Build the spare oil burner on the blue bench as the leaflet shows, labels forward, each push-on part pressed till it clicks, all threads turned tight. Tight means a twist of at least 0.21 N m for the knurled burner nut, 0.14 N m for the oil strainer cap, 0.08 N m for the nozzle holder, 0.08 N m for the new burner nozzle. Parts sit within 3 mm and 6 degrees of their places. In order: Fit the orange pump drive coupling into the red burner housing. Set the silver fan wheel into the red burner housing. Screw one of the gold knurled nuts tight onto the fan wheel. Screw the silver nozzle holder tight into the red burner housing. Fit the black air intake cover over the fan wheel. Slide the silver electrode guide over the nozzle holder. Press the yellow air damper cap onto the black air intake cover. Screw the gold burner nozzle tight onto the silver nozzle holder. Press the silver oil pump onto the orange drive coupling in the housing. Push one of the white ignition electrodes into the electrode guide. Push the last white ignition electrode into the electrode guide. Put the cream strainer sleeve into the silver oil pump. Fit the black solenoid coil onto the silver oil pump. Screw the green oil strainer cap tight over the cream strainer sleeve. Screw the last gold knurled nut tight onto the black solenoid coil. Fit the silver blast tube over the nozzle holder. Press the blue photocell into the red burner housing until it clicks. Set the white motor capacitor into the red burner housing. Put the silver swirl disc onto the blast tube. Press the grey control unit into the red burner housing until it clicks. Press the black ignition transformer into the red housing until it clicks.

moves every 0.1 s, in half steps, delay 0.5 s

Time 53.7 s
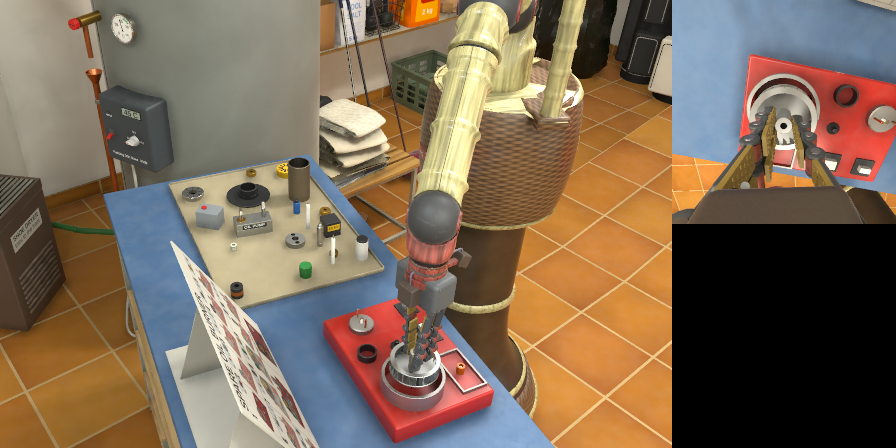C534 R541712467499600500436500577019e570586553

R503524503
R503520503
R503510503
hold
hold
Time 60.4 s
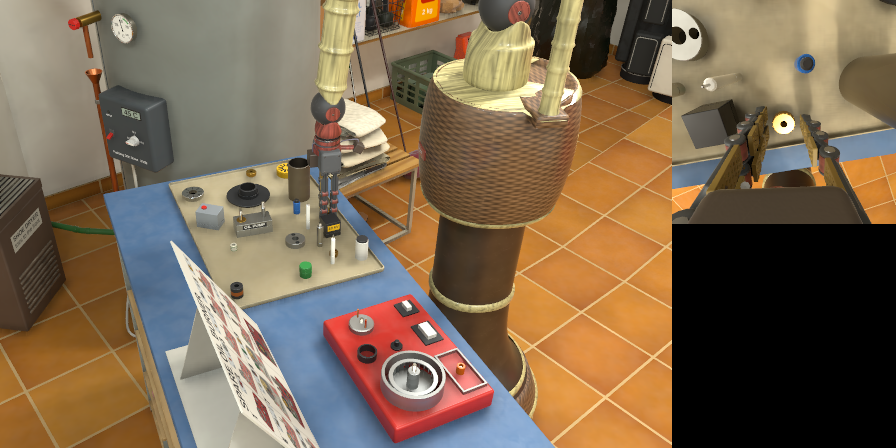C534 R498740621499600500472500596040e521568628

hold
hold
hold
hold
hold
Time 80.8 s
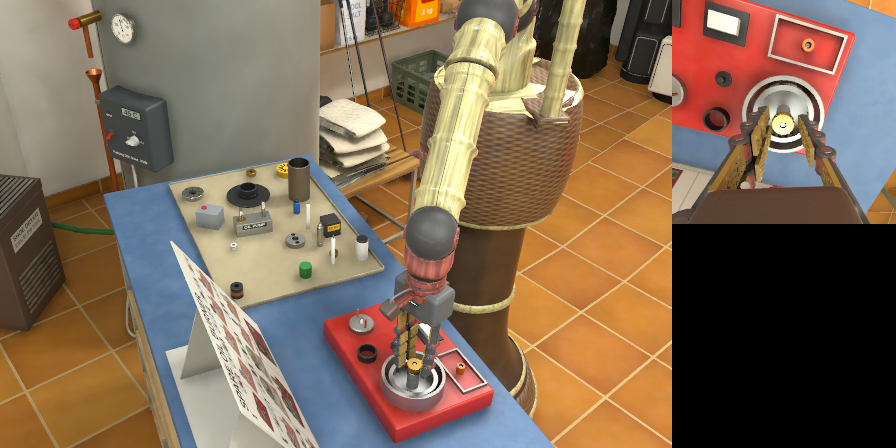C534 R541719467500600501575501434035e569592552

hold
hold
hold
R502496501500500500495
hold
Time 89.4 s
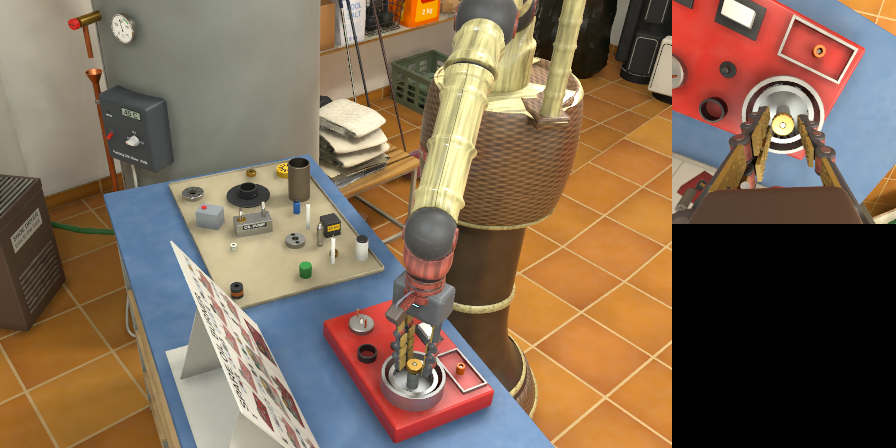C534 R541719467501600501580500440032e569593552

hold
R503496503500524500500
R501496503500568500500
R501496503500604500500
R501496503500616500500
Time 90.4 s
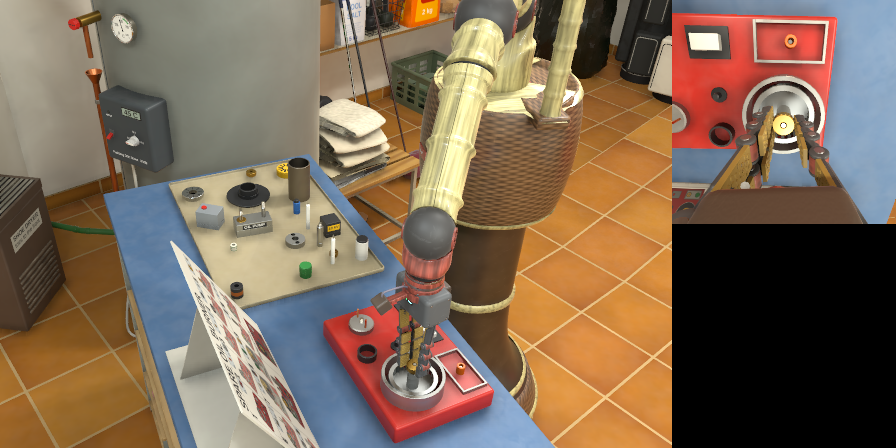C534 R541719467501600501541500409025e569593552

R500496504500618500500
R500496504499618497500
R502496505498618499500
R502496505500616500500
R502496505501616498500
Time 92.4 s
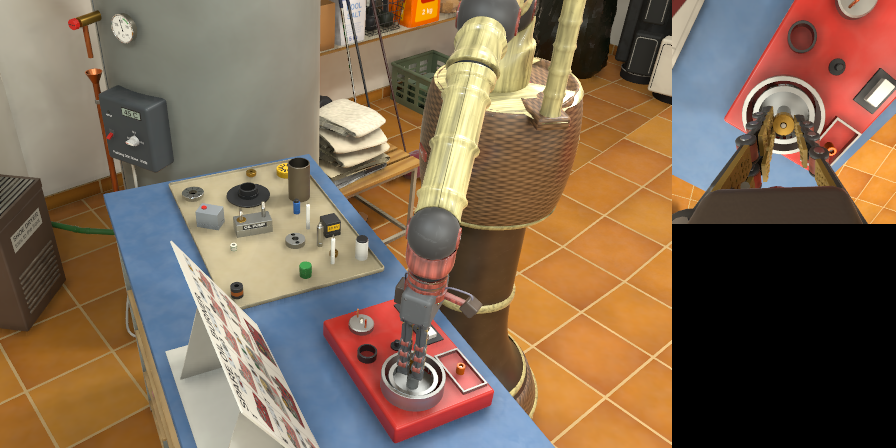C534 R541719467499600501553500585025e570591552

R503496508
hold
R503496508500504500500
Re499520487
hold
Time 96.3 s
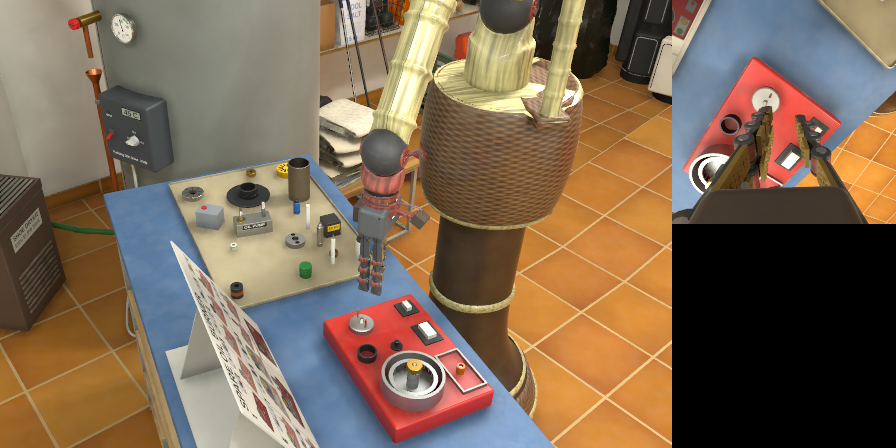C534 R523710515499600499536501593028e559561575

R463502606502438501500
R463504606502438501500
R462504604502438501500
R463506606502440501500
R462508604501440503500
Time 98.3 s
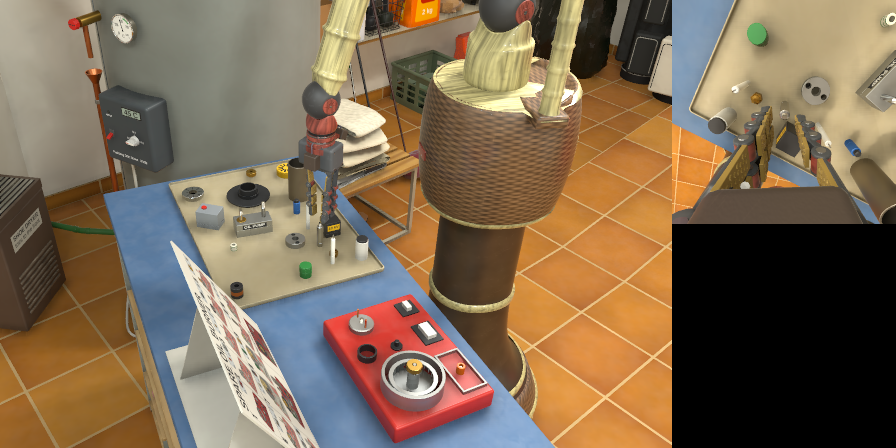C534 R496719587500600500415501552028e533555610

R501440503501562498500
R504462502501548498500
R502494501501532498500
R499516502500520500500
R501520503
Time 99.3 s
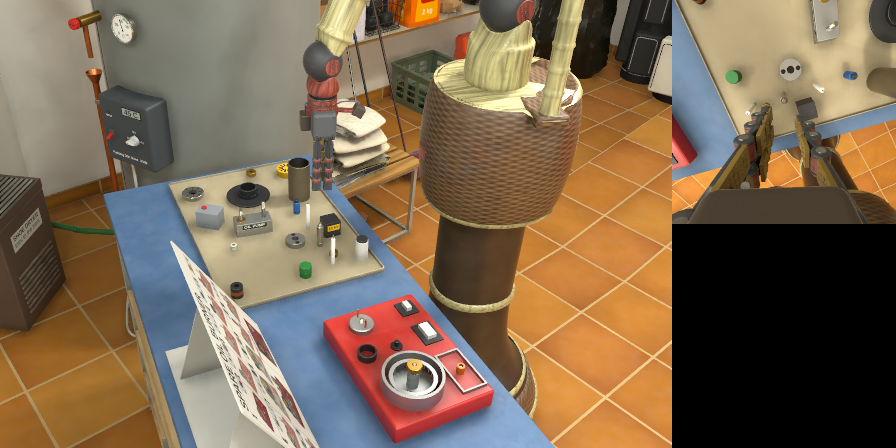C534 R495699587500600500484500599028e544540616

R501510503500486500500
R501518503500478500500
R504524502498472499500
R504532502498470499500
R503540503500472500500
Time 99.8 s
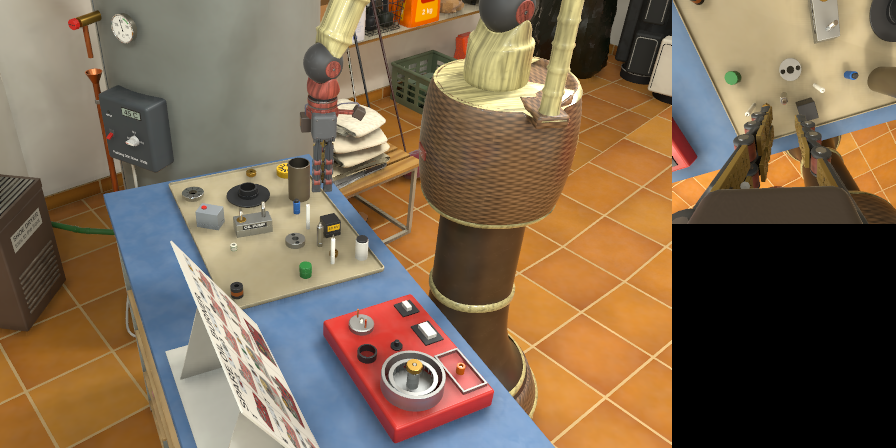C534 R496699587499600500484500599028e543540616

R503552503500478500500
R501560503499486502500
R501554503
R501538503499498502500
R504518502
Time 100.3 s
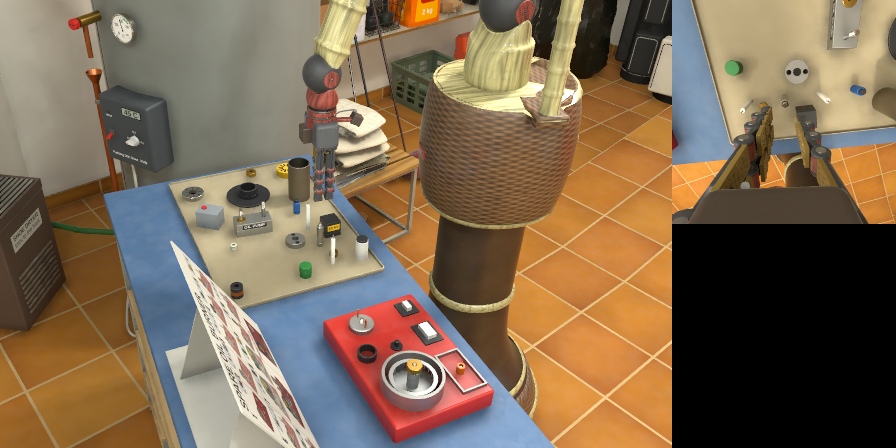C534 R496706587500600500463500593028e540544615

hold
hold
hold
R501502503500494500500
R500510504500488500500
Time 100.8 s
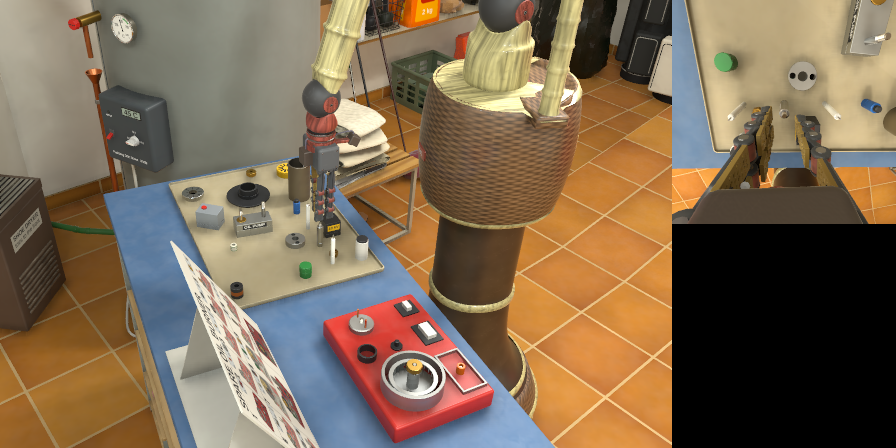C534 R496719587500600500455500589028e534554611

R500520504500484500500
R501528503500486500500
R501538503500492500500
R503542503
R503536503
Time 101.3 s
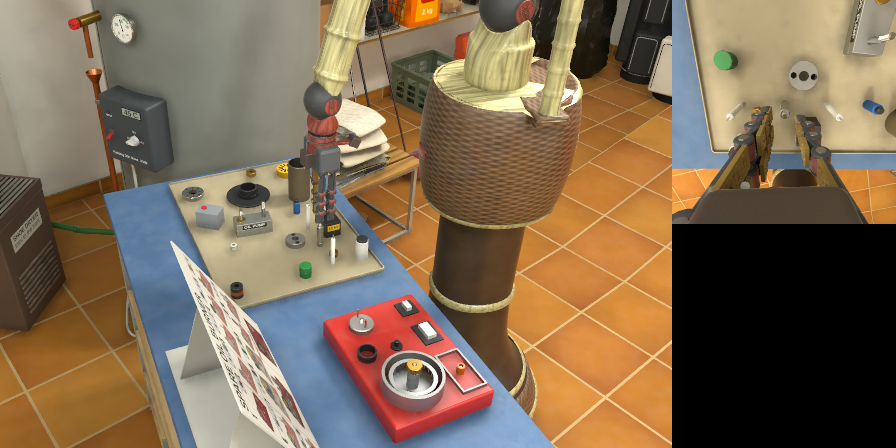C534 R496720587500600500453500588028e533555610

R504524502
R502510501
hold
R501496503
R503496503500500500479
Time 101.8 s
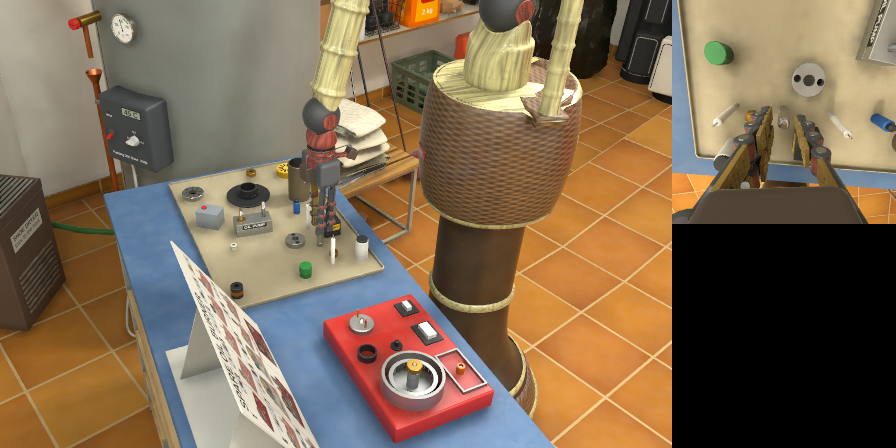C534 R495729587500600500446500584028e529562608

hold
hold
hold
hold
hold
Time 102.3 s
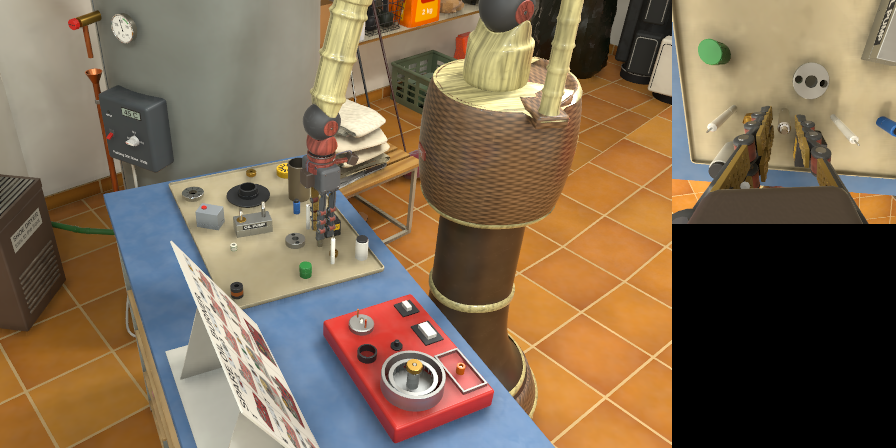C534 R496732587500600500446500584028e528565607

hold
hold
hold
hold
hold
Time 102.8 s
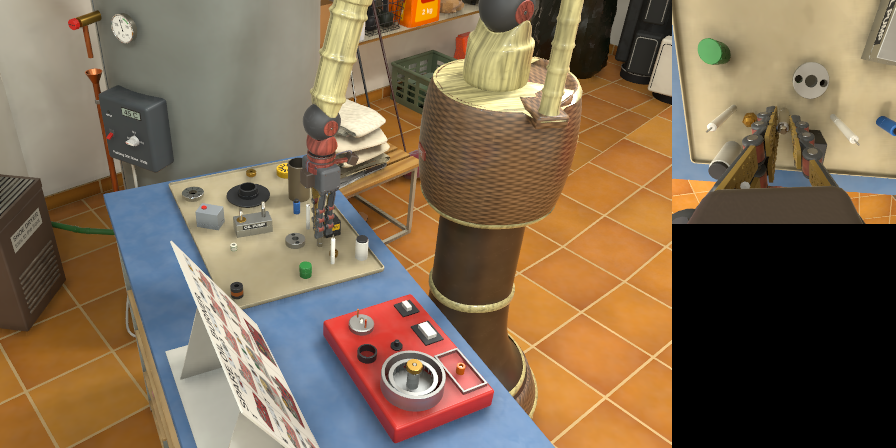C534 R496732587500600500446500584015e528565607

hold
R501478503
R501454503
R500428500500498500500
R504416500500494500500
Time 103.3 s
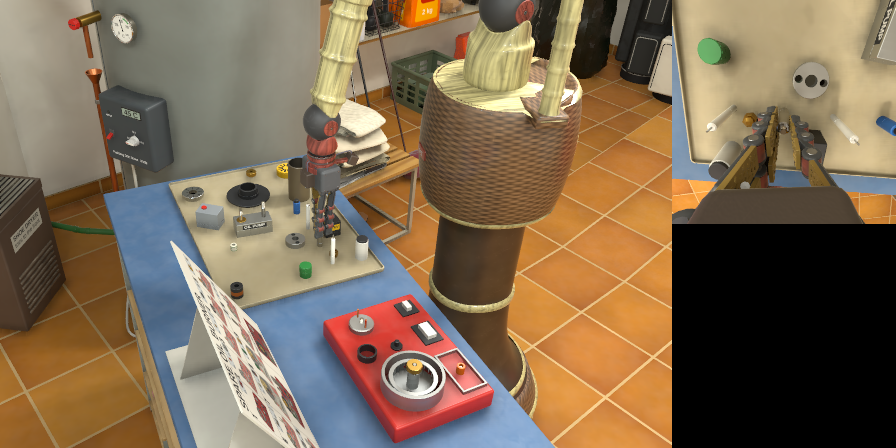C534 R496732587500600500446500584013e528565607

R506416485500476500500
R511424470500454500500
R514438452501434498500
R516452442501424498500
R519462434500418500500
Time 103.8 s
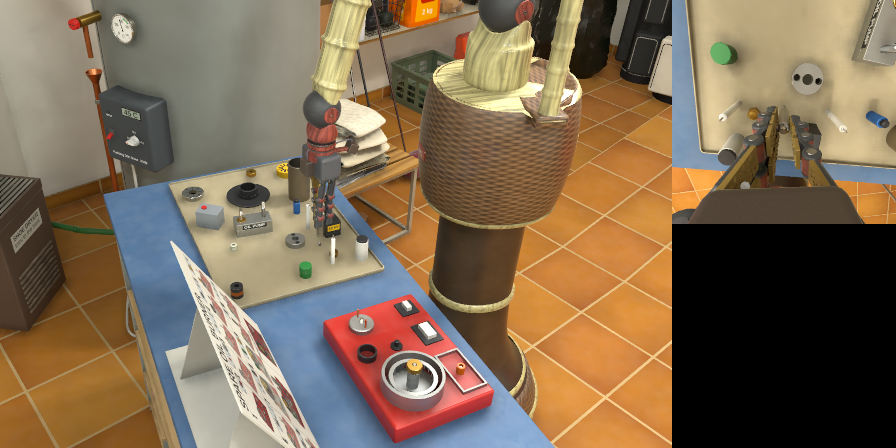C534 R496722587500600500445500584013e531558609

R520466432500416500500
R522472433500418500500
R523476431498418499500
R522480429498418499500
R522482429498416499500
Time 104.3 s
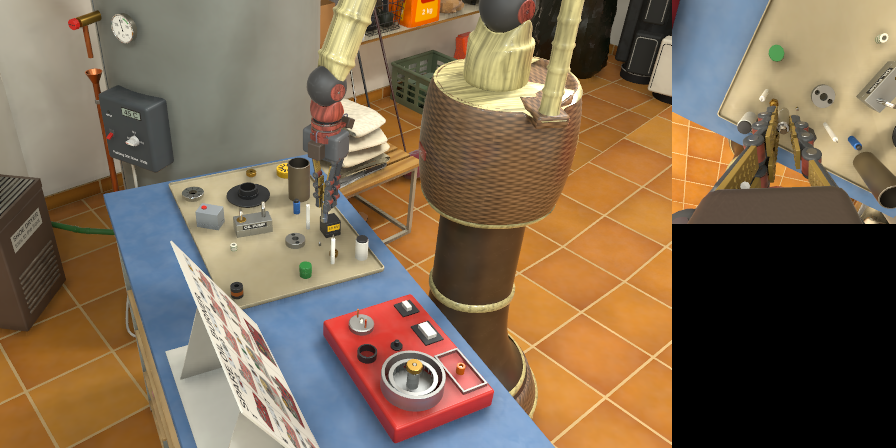C534 R499707576500600500412500547013e541547608

R522486429500416500500
R522488429500418500500
R523490427498418499500
R523494427498418499500
R522496429498416499500
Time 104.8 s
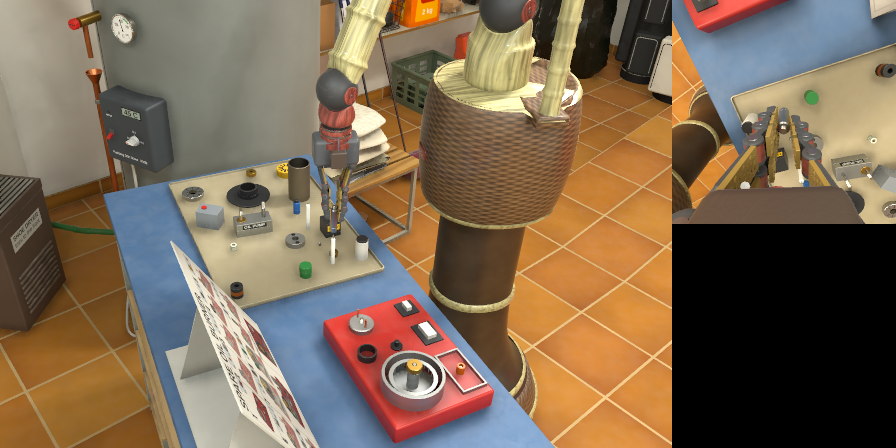C534 R504701558500600501403500476013e547546601

R522498429498416499500
R522502429498418499500
R523504427500418500500
R523506427500418500500
R524512430498418499500
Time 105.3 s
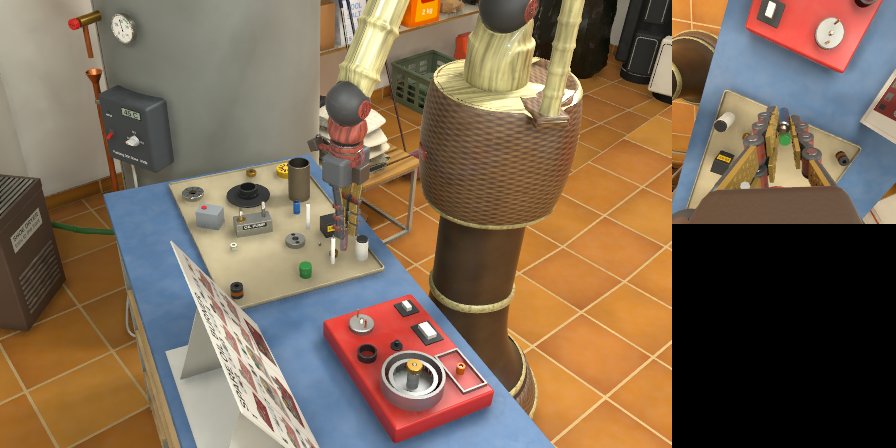C534 R509700539500600501444501417013e551549592

R522520433498420499500
R519524436497424501500
R518534449497440501500
R512542466498458499500
R506540485498480499500
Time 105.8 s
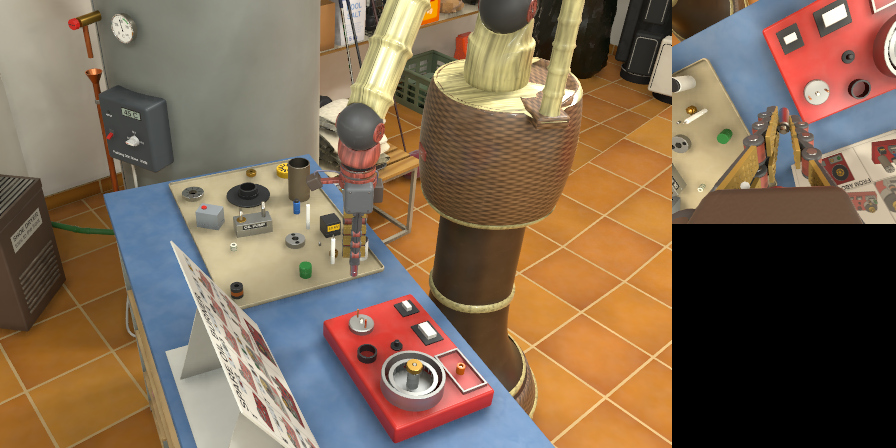C534 R515702520501600502514502401013e555555581

R502530496
R501516503497500501500
hold
hold
hold
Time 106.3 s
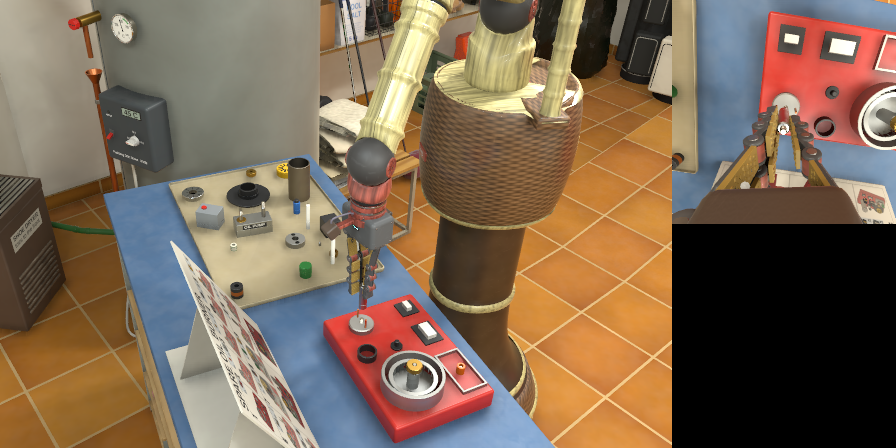C534 R519711506500600502562501422013e556566571

R503502503
R501510503
R501514503
R502510501500500500500
R503504503
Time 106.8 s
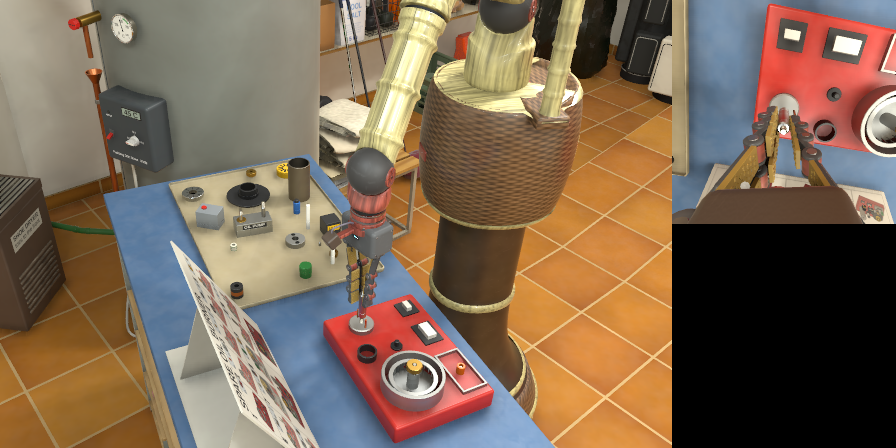C534 R518715506500600501563500422013e555569570

R503498503
R503498503
hold
R503498503500508500500
R503498503500546500500
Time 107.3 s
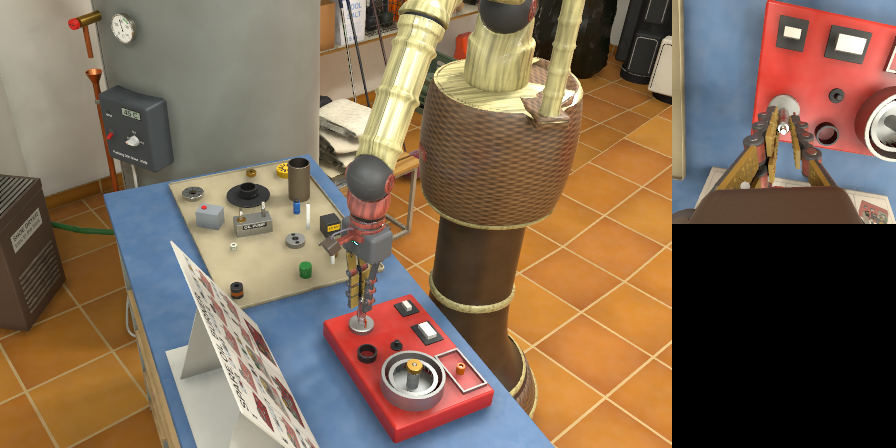C534 R518718505500600501563501422013e555572569

R503498503500586500500
R503498503498610499500
R503498503498616499500
R503498503500616500500
R503498503500616500500
R503498503498616499500
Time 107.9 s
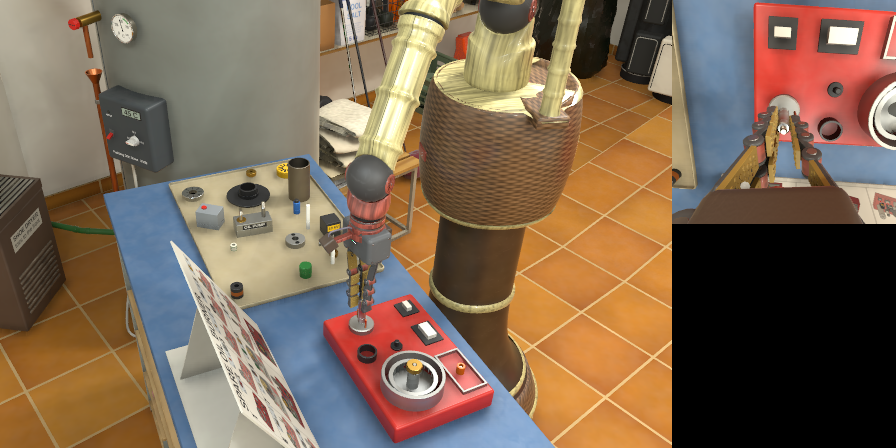C534 R518718506500600501546501411013e555572569

R503498503498616499500
R503498503498616499500
R503498503498616499500
R503498503498616499500
R503498503498616499500
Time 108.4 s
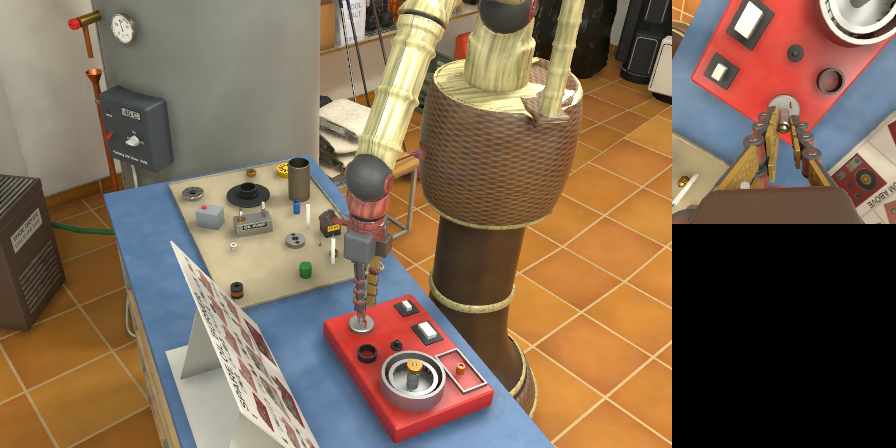C534 R518718506500600500449500414013e555572569

R503498503498616499500
R503498503498616499500
R503498503498616499500
R503498503498616499500
R503498503498616499500
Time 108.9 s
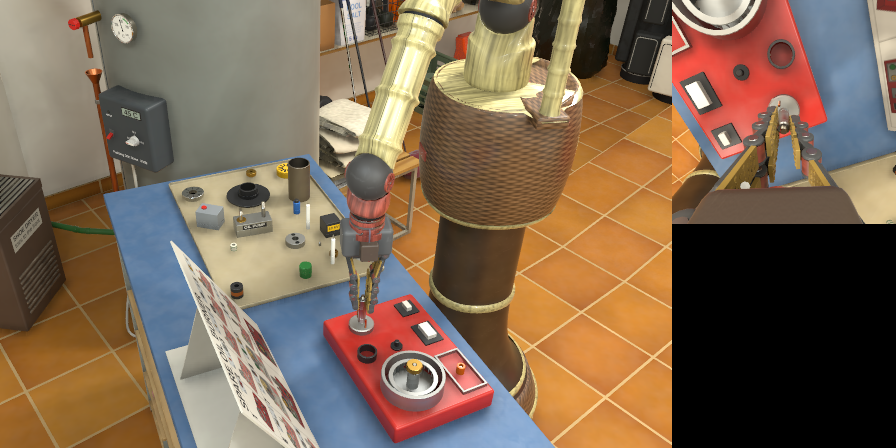C534 R518718506500600500400500498013e555571569

R503498503498616499500
R503498503498616499500
R503498503500616500500
R503498503500616500500
R503498503497616501500
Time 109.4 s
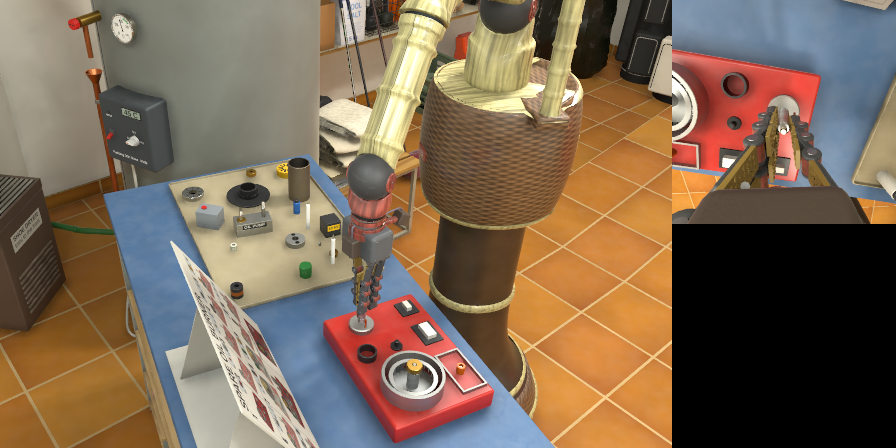C534 R519718506499600500446500584013e555571569

R503498503499616502500
R503498503500616500500
R503498503500616500500
R503498503500616500500
R503498503500616500500
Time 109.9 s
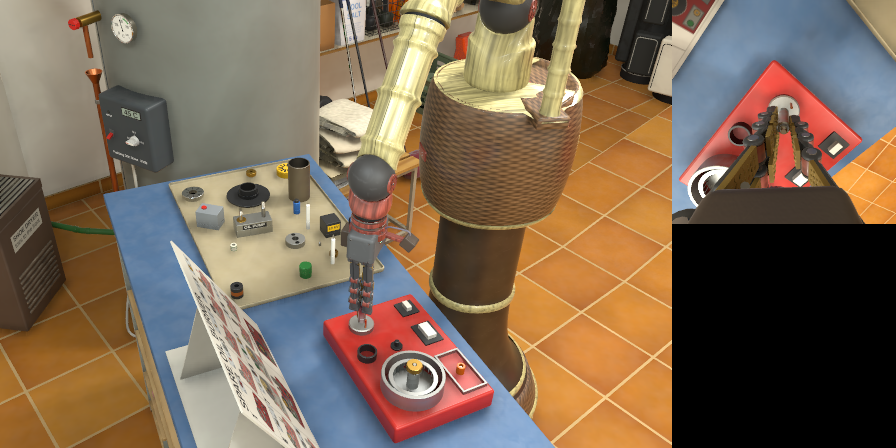C534 R519718506499600500544500590013e555572569

R503498503500608500500
R503498503500572500500
hold
hold
hold
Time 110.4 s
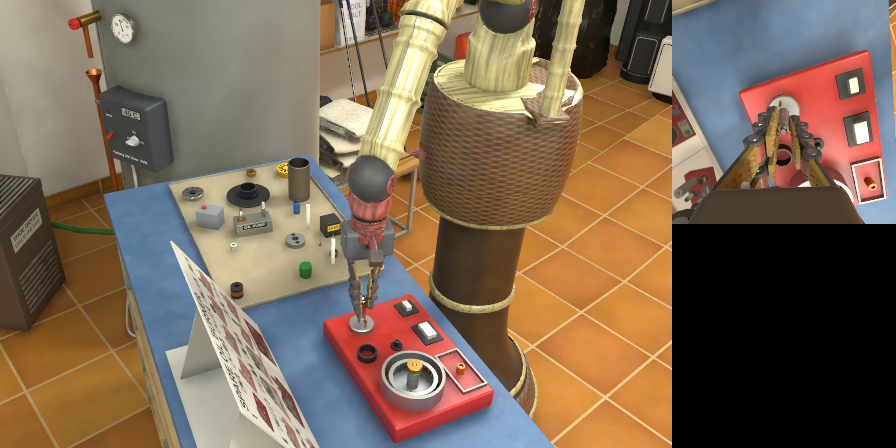C534 R519718506500600501600500509013e555572569

R503498503500500500510
hold
hold
hold
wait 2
R501494503500474500500
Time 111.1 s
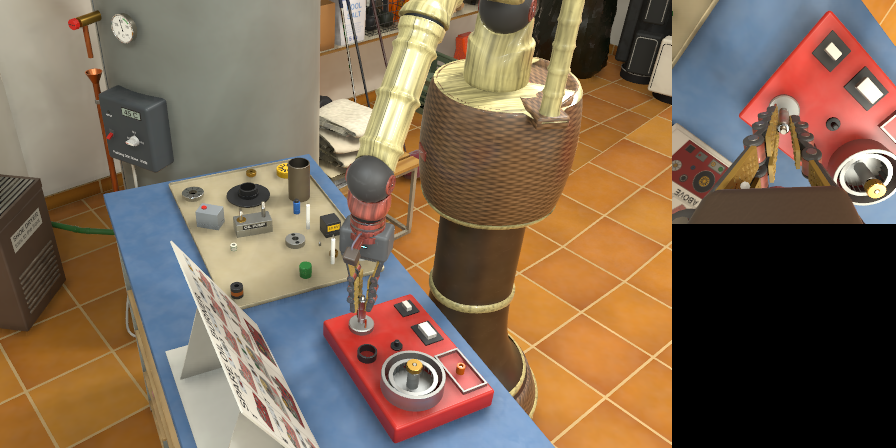C534 R519718505500600501594500467013e555572569

R501494503500430500500
R501494503500396500500
R503494503499384502500
R503494503500382500500
R503494503500382500500
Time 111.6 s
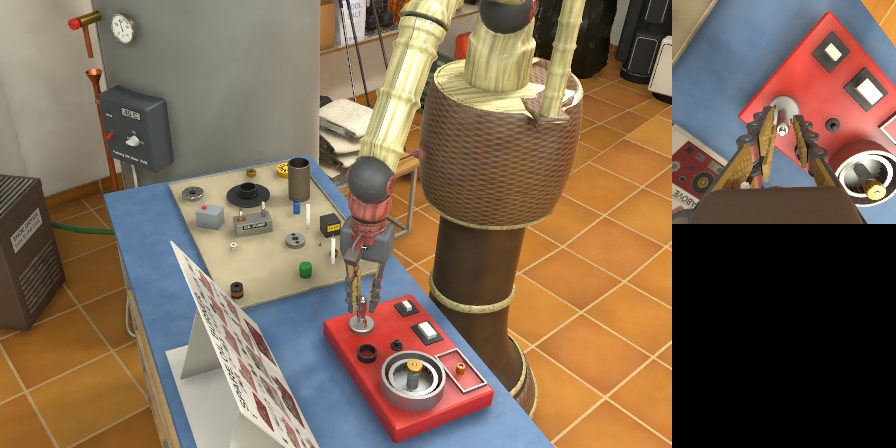C534 R519718506500600501595500469024e555572569

R501496503500382500500
R501496503500382500500
R501496503500382500500
R501496503500382500500
R502496505500382500500
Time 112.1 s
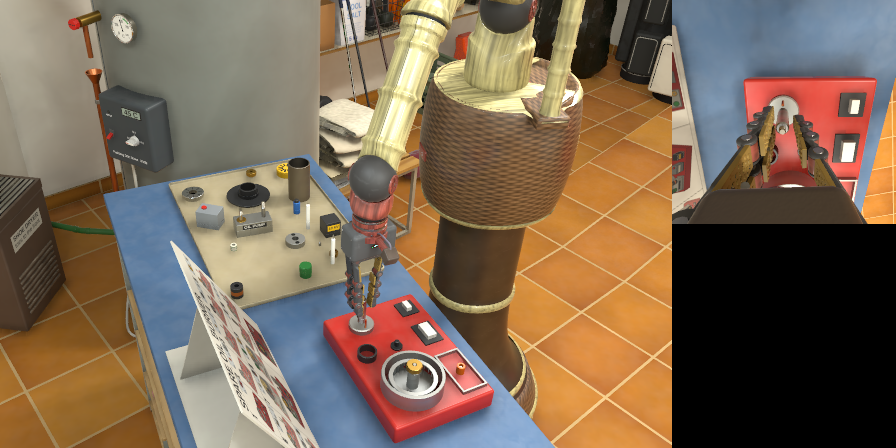C534 R519718506499600501583500556024e556572569

R500496504500382500500
R501496503500382500500
R501496503500382500500
R501496503500384500500
R501496503500384500500
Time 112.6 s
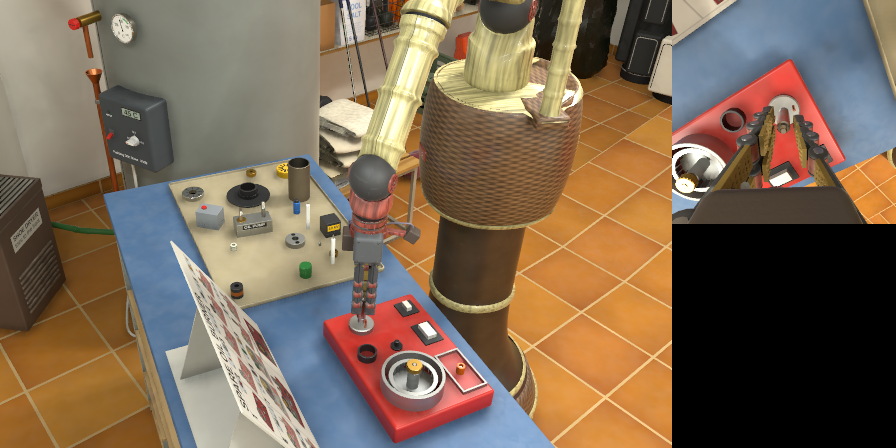C534 R519718506499600500493500600023e555571569

R501496503500382500500
R501496503500382500500
R501496503500382500500
R501496503499382502500
R501494503499382502500
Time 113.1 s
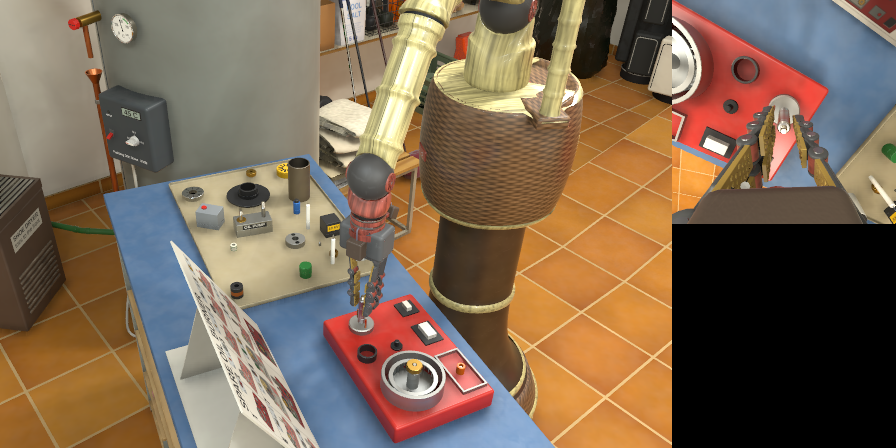C534 R519718506500600499411500545023e555571570

R501496503500382500500
R502496501500382500500
R502496501500382500500
R502496501500382500500
R504496502500382500500
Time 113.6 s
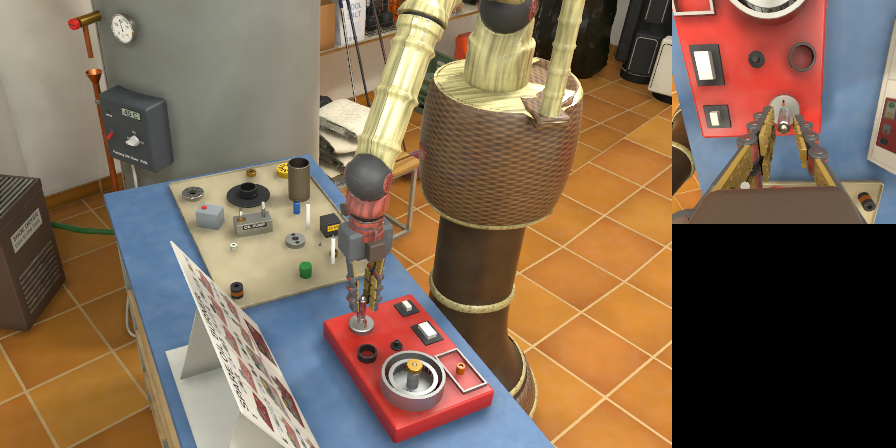C534 R518718506501600500416500446024e554572570

R504496502499382502500
R502494501499382502500
R501496503500408500500
R501496503500452500500
hold
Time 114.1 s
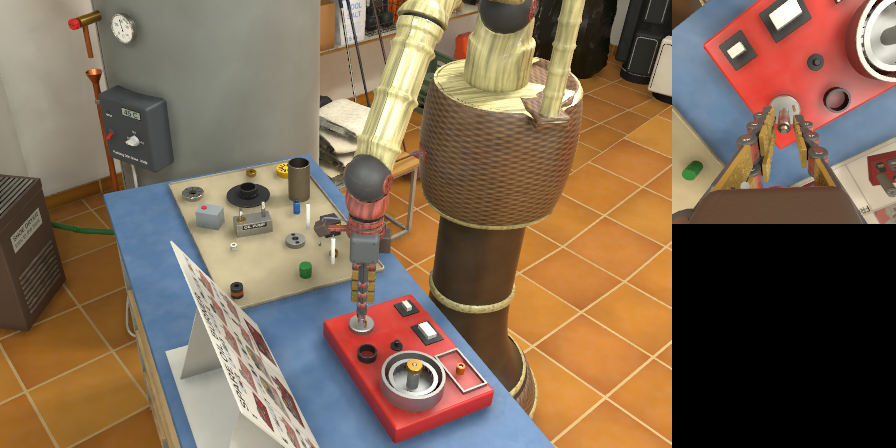C534 R518718506501600501504501400023e554572569

hold
R503496503500500500487
hold
hold
hold
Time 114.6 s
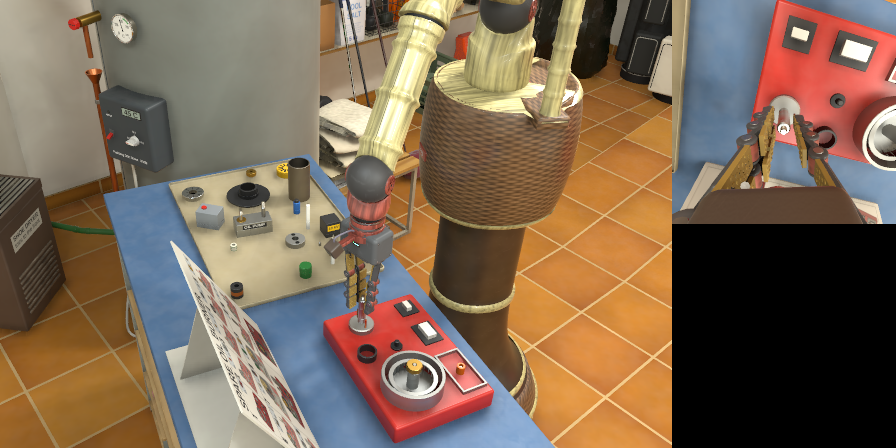C534 R518718506500600501570501428024e555573569

hold
hold
R501496503498524499500
R501496503498568499496
R501496503500604500505
R501496503500616500500
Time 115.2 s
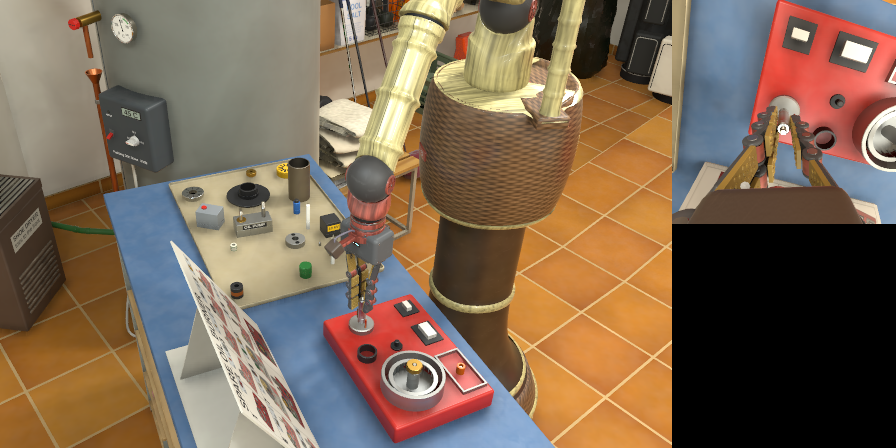C534 R519718506500600501570501429014e555572569

R501496503500618500500
R501496503500618500500
R500496504500618500500
R500496504500618500500
R500496504500618500500
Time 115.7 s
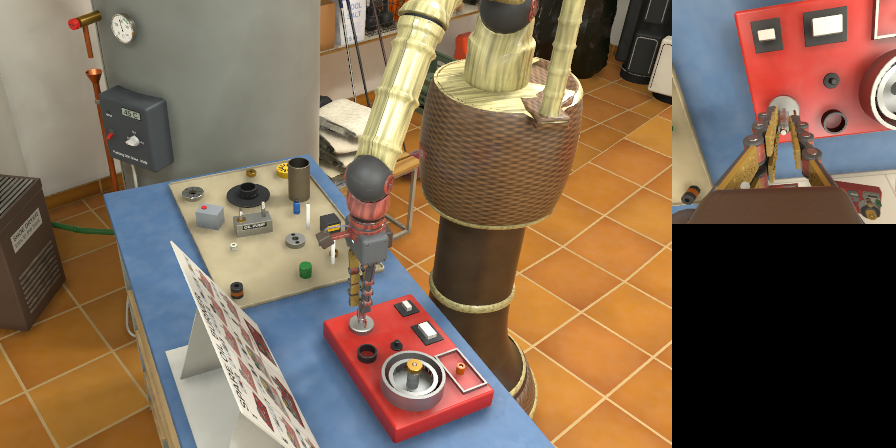C534 R518718506501600501526501403014e555572569

R502496505500618500500
R502496505500618500500
R502496505500618500500
R502496505500618500500
R502496505500618500500
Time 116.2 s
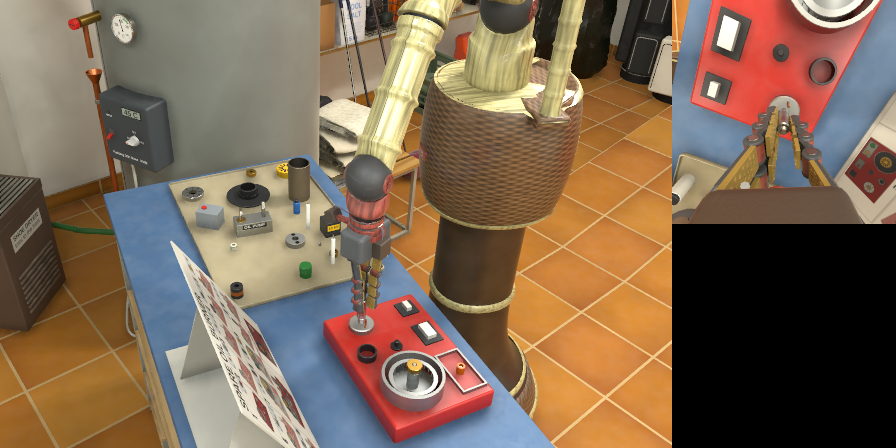C534 R518718506501600500430501428014e554572570

R504496506500618500500
R505496504500618500500
R505496504500618500500
R505496504498618499500
R505496504498618499500
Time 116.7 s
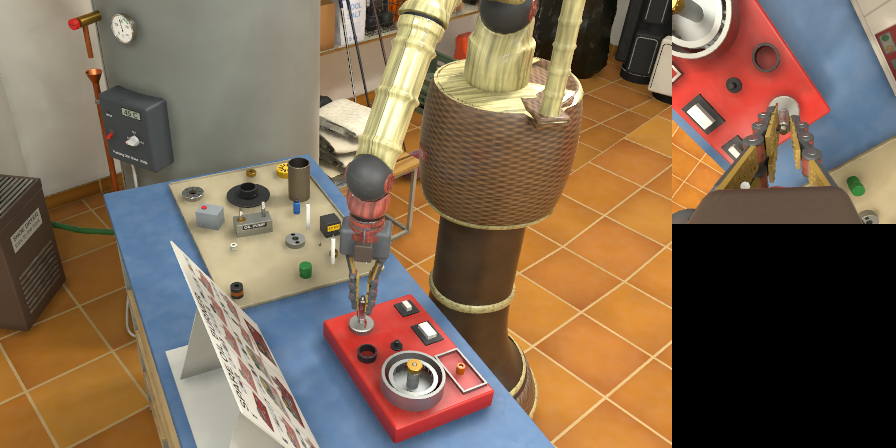C534 R518718506500600499403500524014e555572570

R505496504500618500500
R505496504500618500500
R503496503500618500500
R504496502500618500500
R504496502500616500500
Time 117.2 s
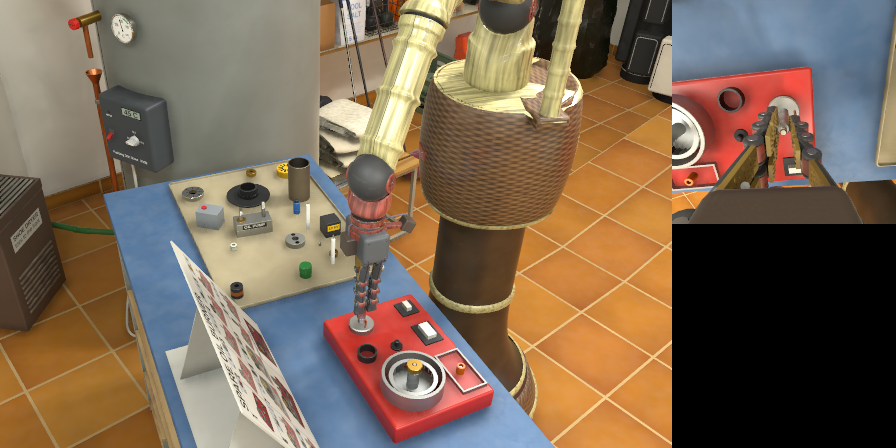C534 R518718506499600499471500596014e555572570

R504496502498616499500
R504496502498618499500
R504496502500618500500
R504496502500618500500
R502496501500594500500
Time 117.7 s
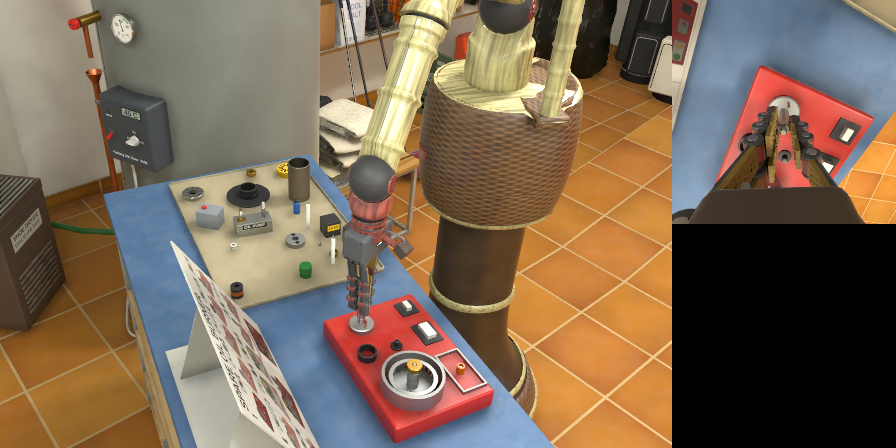C534 R519718506499600501568500573014e555572569

R504496502500550500500
hold
hold
hold
R504496502500500500510
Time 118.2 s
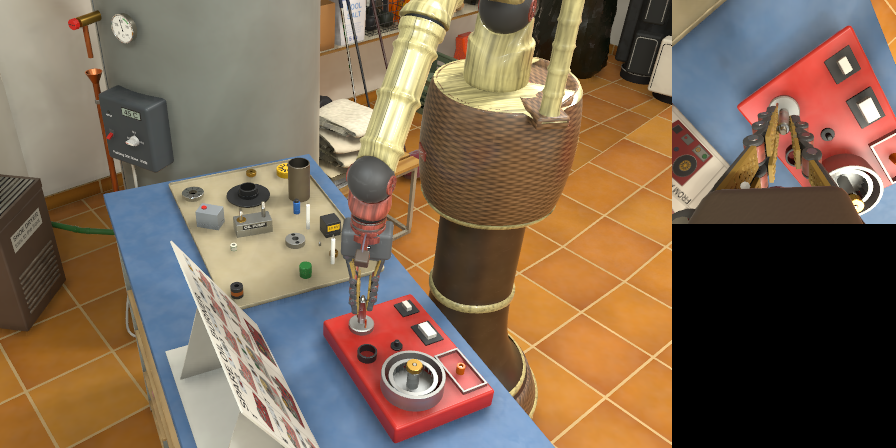C534 R519718506500600501598501480014e555572569

R504496502500500500509
hold
Re492502488
hold
R501496503
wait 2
R501494503498474499500
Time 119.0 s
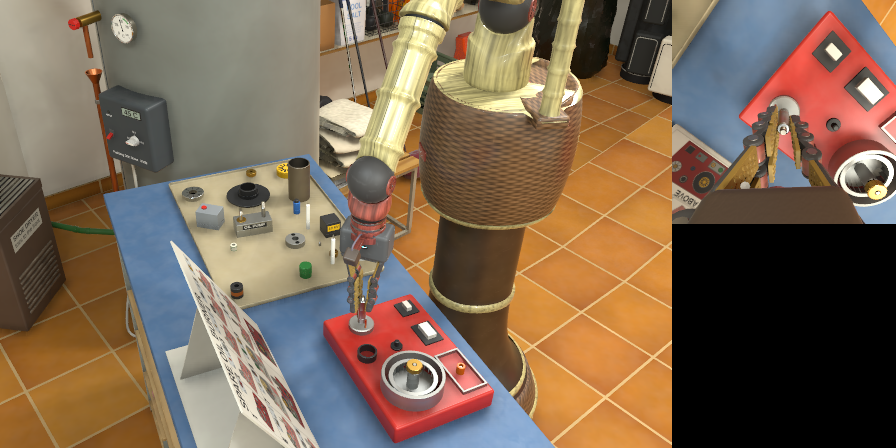C534 R519718506500600501594501467014e555573569

R501496503500430500500
R501496503500396500500
R503496503500384500500
R503496503500382500500
R503496503500382500500
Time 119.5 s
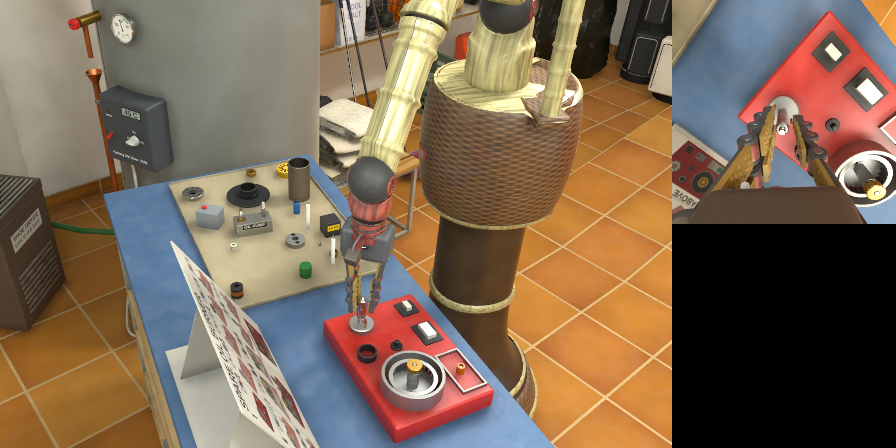C534 R519718506500600501595501468023e555572568

R503496503500382500500
R500496504500382500500
R500496504500382500500
R501496503500382500500
R501496503500382500500
